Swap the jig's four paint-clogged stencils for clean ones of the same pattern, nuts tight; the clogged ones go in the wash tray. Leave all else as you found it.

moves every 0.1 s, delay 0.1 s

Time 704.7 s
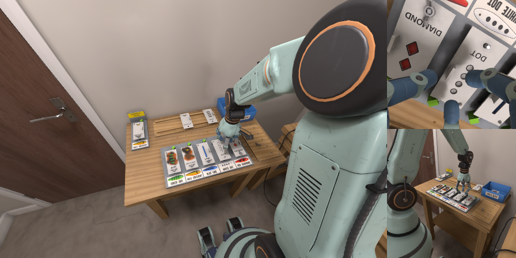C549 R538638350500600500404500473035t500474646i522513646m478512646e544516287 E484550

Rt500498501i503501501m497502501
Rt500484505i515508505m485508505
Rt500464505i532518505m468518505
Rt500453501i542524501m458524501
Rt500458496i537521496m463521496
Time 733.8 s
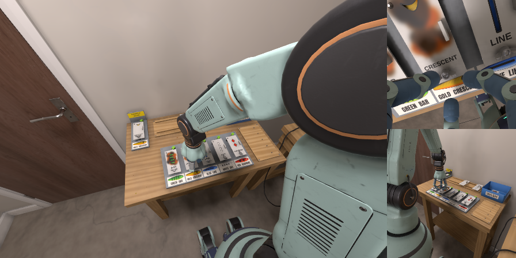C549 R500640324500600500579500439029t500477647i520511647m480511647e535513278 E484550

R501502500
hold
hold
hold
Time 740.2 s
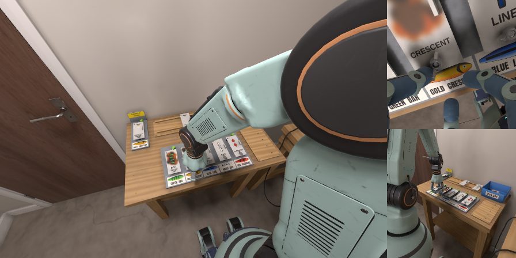C549 R502645317500600500579500439034t500470649i520511647m480511647e535513277 E484550

R512499507t500508498
R510499513t500507498
R505500516t500506498
R499500516
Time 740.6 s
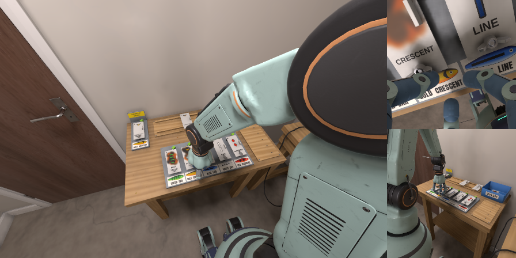C549 R507645320500600500580500440029t500478646i520511647m480511647e536513277 E484550

R492500513
R488500510t500497501
R486501505t500495502
R485501500t500493503
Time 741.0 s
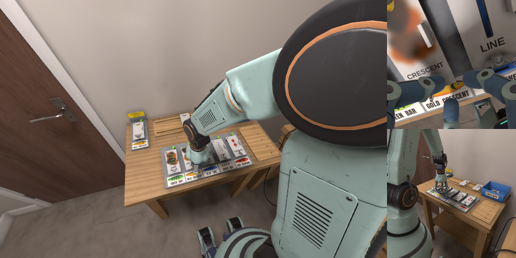C549 R504645324500600500580500439025t500484644i520511647m480511647e535514280 E484550

R487500495t500491504
R489501492t500491504
R492503498t500490504
R495505506
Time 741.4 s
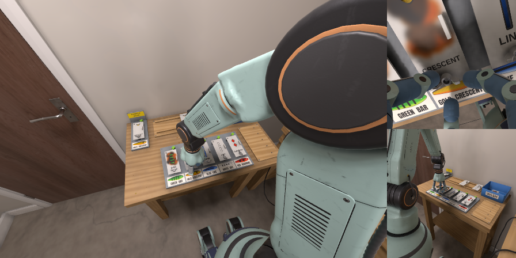C549 R499645322500600500579500439031t500475648i520511647m480511647e533514280 E484550

R498503507t500500499
Rt500503499
Rt500503499
hold
R500500500500497500500t500507499i495497500m504498500
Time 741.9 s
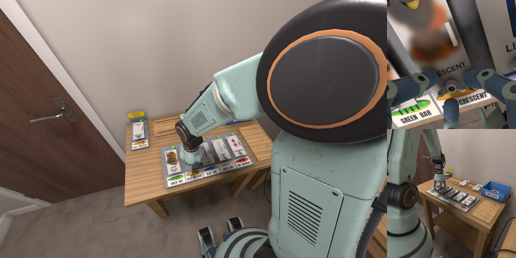C549 R498646324500600500580500439031t500476647i520512647m480511647e532515282 E484550

R500500500500484500500
R500500500500472500500t500506500i495497500m504498500
R500500500500477500500t500505500i500500499m505497500
R500500500500489500500t500502500
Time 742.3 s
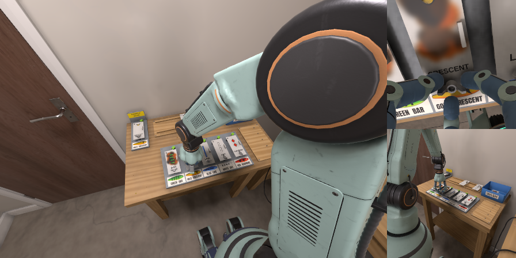C549 R498646324500600500591500458021t500482647i517510647m483509647e532515282 E484550

R500500500500495500500t500499500m505497500
R500500499500496500500m505497500
R500500499500493500500m505497500
R500500500500486500500m505497499
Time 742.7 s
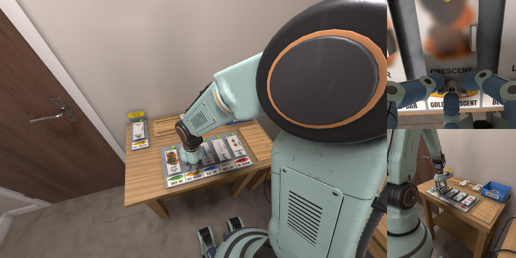C549 R498646324500600500595500470019t500482647i518510646m488507647e532515282 E484550

R500500500500470500500t500504498i498499499m503499498
R500500500500454500500t500508496i493496497m507496495
R500500500500446500500t500511496i490494496m510495494
R500500500499448500500t500510496i491494496m511494494
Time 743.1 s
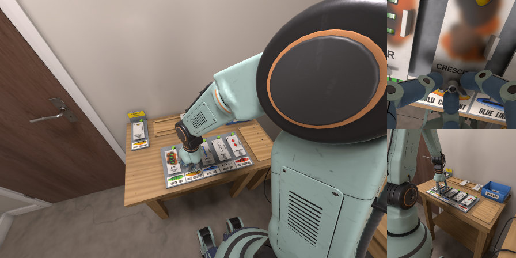C549 R498646324500600500599500513016t500482647i516509646m490506647e532515282 E484550

R500499501500466500500t500509496i492496496m512492493
R500499501500485501500t500509496i492497496m513491492
R500499501500496501500
R500498501500499500500i492498496
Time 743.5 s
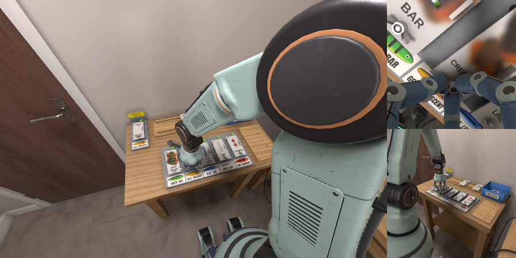C549 R498646324500600500579500561010t500485646i513506644m491506646e532515282 E484550

R499496501
R499494501
R500493500t500507497i490498496
R500492500
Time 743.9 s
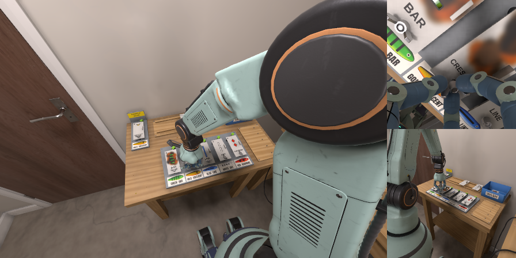C549 R498644324500600500578500562009t500486645i513507644m491505646e532515281 E484550

R500492500
R500494500
R500496500
hold
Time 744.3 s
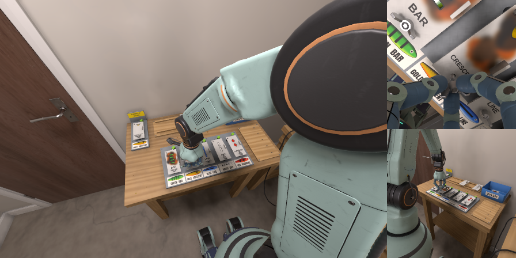C549 R498641324500600500579500562009t500486645i513507644m491505646e534514279 E484550

hold
Ri490498495m513491491
R499499500
R497493500
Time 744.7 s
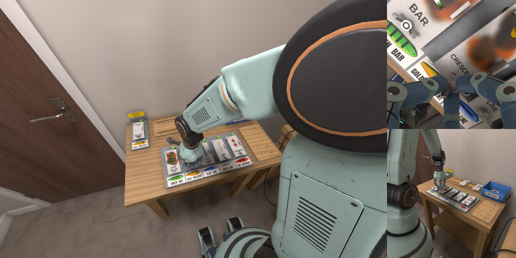C549 R498641324500600500579500562009t500486646i512507644m491505646e534514279 E484550

R491487499500499500500
R475488496500492500500
R458493493500483500500
R445498492500470500500t500506497i490499495
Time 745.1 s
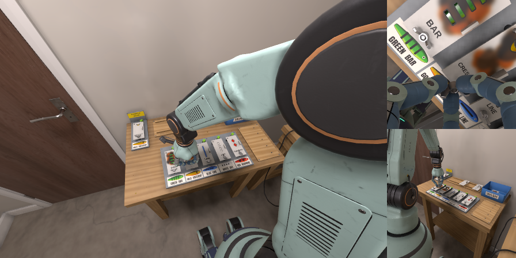C549 R490636323500600500573500568009t500486646i512507644m491505646e533513277 E484550

R439500491500458500500
R437501491499453500500
R438503491499452501500
R447515492500453501500
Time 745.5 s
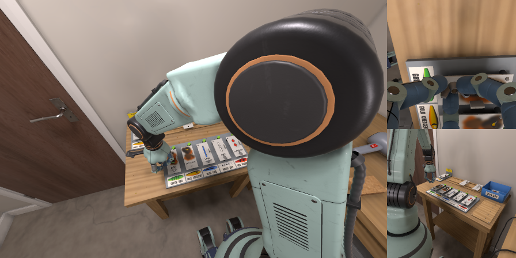C549 R465636319501600500521500598009t500486646i512508644m491504646e521518281 E484550

R458528493500454501500m515493491
R476534496500461501500
R492533499500472501500
R500525500500485501500
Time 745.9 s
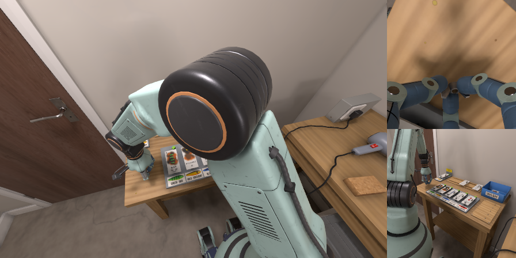C549 R450648317501600500460500592009t500486645i512509644m491504646e507527285 E484550

R501517500
R500508500
R500502501
hold
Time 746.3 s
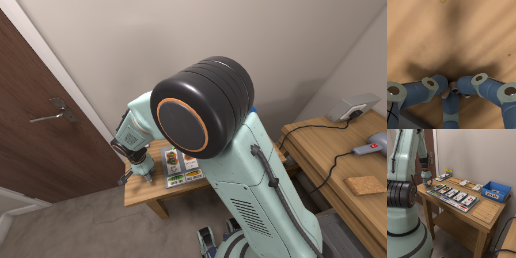C549 R450654317500600500452500588009t500486645i512509644m491504646e504530287 E484550

Ri491496496m514495492
Rt499504498i493497497m511496494
Rt500501499i497499499m504499498
R500499500t500499500i500501500m499500500
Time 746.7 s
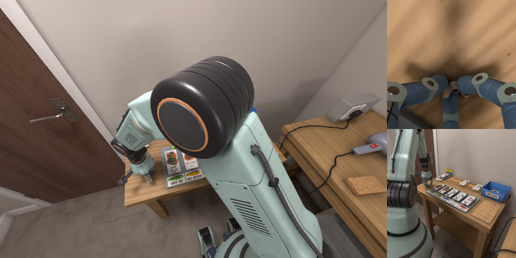C549 R450654317500600500452500588009t500487645i512509644m492504646e504531287 E484550

Rt500497500i502502500m497502500
R500498500t500496500i503502500m497502500
R500491500t500497500
R500481500500499500500m495503500
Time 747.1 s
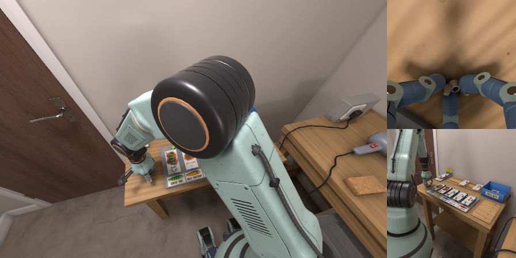C549 R450653317500600500452500588015t500483645i514510644m489506646e504530287 E484550

R503469501500496500500t500498501i500499501m495504501
R509462504500491500500i501499502m495504501
R526467511500479500500t500498501i502499502
R543479519499468500500i502500501
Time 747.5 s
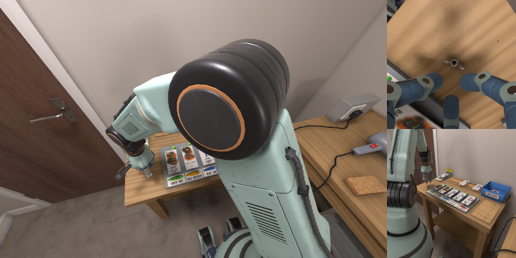C549 R453639318500600500443499582022t500481646i516510646m484509646e510525284 E484550

R553490523499463499500
R555497524500461499500t500499500
R555500524501461499500
R556501524501461499500
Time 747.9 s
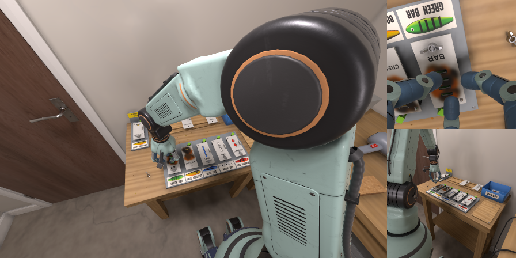C549 R475636328500600500408500539024t500480646i517510646m483510647e523518283 E484550

R553502523500461499500
R547505521500462499500
R532515515500471499500
R516525507500482499500
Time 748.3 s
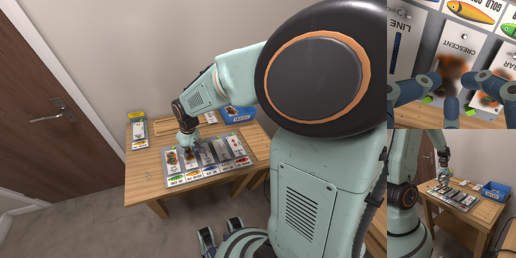C549 R497637337499600500401499485024t500479646i517510646m483510647e532516284 E484550

R505524502501491499500
R501516500
R500507499500500500500
hold
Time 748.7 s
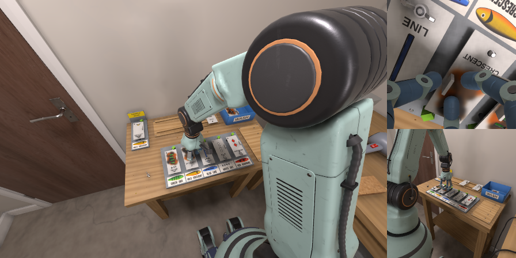C549 R499646338500600500404500473024t500479646i517510646m483510647e530519289 E484550

hold
Rt500505500i496498500m505497500
hold
Ri496498500
Rt500505500i496497500m505497500
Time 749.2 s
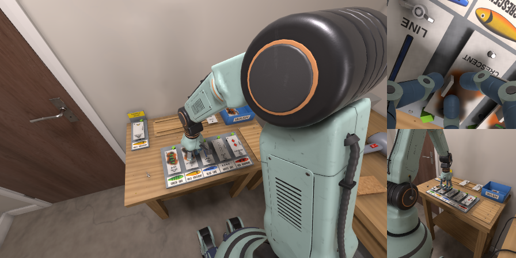C549 R499646338500600500404500473018t500483646i515509647m485508647e530519289 E484550

R500501500t500505500i496497500m505497500
Ri496497500m505497500
R500500500t500505500i496498500m505497500
Rt500499500i496498500m501499499
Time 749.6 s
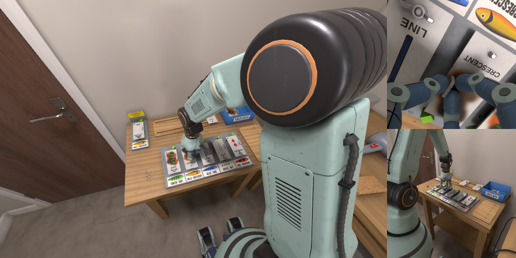C549 R499646338500600500404500473008t500488647i511506647m490506647e530519289 E484550

Ri495497500
Ri495497500
Rt500502499m501499499
Rt500507497i495496496m507496497
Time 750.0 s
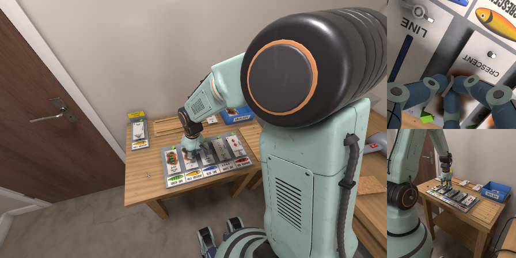C549 R499646338500600500404500473005t500486647i507504647m492505646e530519289 E484550

Rt500512494i489493491m513493492
Rt500515492i485491488m517490489
Rt500513493i486491489
R500497500
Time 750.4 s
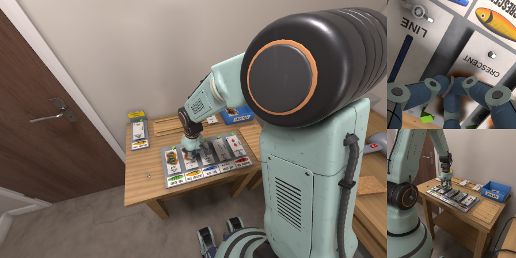C549 R499646338500600500404500473001t500489646i506504646m494504645e530519289 E484550

R500494500t500512494i486491490
R500491500
R500489500
R500487500
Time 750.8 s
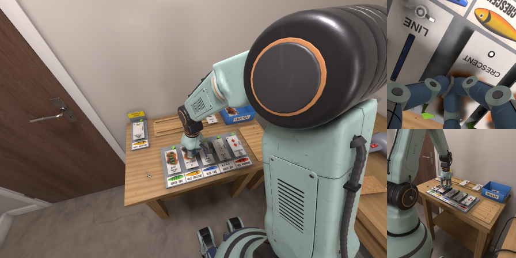C549 R499644338500600500404500473001t500489646i506504646m494504645e531518288 E484550

R500487500
R500490500
R500493501
R499496501
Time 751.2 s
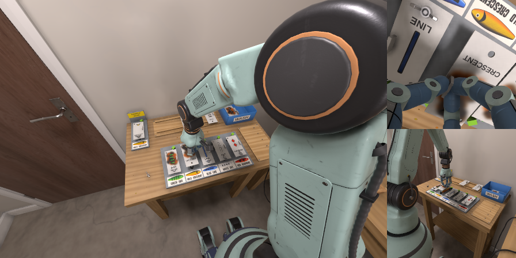C549 R499638338500600500404500473001t500489646i506504646m494504645e533517285 E484550

hold
hold
hold
R500492500
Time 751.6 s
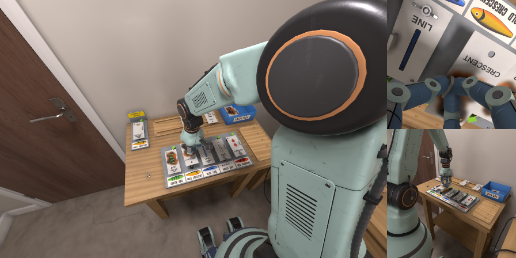C549 R499637338500600500404500473001t500489646i506504646m494504645e533516284 E484550

R502483501
R507477508
R514475517
R525482529
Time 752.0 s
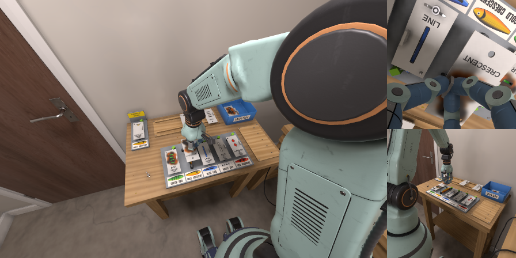C549 R501630341500600500404500473001t500489646i506504646m494504645e535515282 E484550

R534491538
R538498544
R538501544
R537502543501500499500
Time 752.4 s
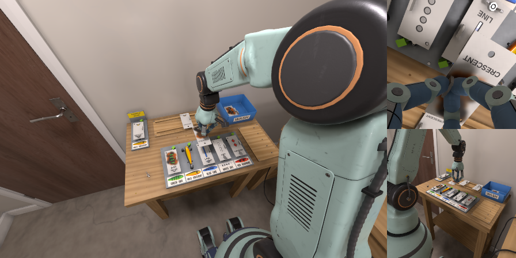C549 R515626357500600499404499473001t500489646i506504646m494504645e538516287 E484550

R537502543
R537502544501501499500
R538502544
R538503543
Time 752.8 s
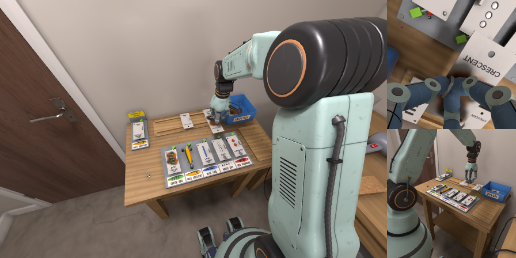C549 R532627376500600500403500474001t500489646i506504646m494504645e541523299 E484550

R538503544
R537502544
R537502543500501499500
R535502540
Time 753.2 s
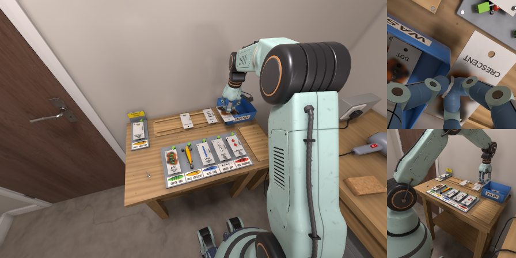C549 R548627395500600500403500474001t500489646i506504646m494504645e547534312 E484550

R532502537501500499500
R526501531
R521501524501501499500
R515501517
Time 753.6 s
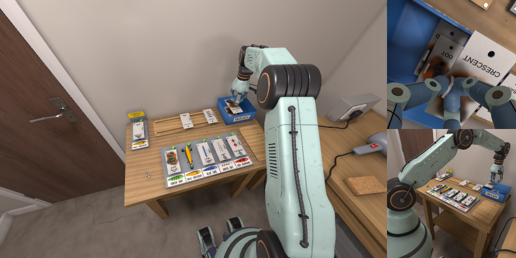C549 R561628410501600500403501475001t500489646i506504646m494504645e553549324 E484550

R509501511
R504500506
R501500502
hold
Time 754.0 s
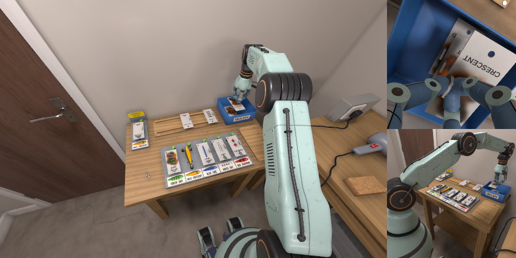C549 R564628415502600500403502476001t500489646i506504646m494504645e556556329 E484550

hold
R497506499
R495512499
R494520499
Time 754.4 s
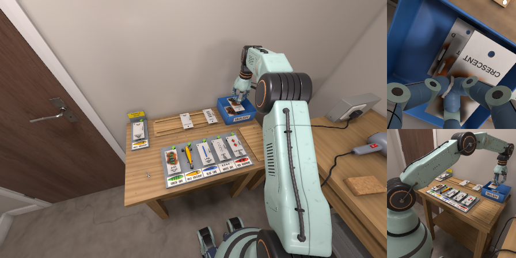C549 R564630414502600500403502476001t500489646i506504646m494504645e555556329 E484550

R494527499
R496532499
R499532499
R500528500
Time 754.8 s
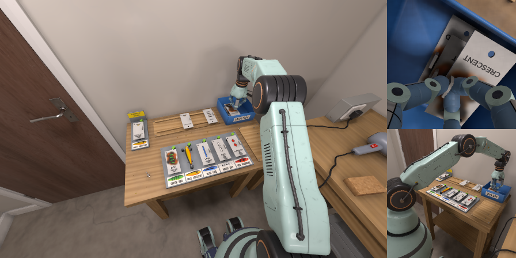C549 R562642414502600500403502476001t500489646i506504646m494504645e554558330 E484550

R500523500
R500515500
R500510499
hold
